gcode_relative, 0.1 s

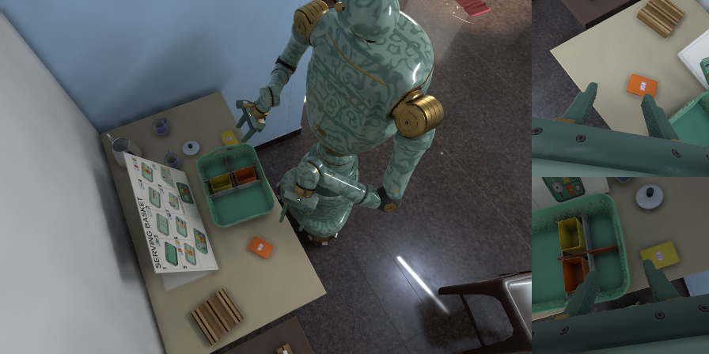R 368 -212 171, 54 -15 -83, -26 -97 0, 62. L 436 211 189, 56 33 -76, 51 -86 0, 62. Base. Camera 723 463 1310, -25 -36 -90, -82 57 0

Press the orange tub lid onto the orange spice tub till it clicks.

T1 G91 G1 X-0.4 Y-0.4 Z0.6
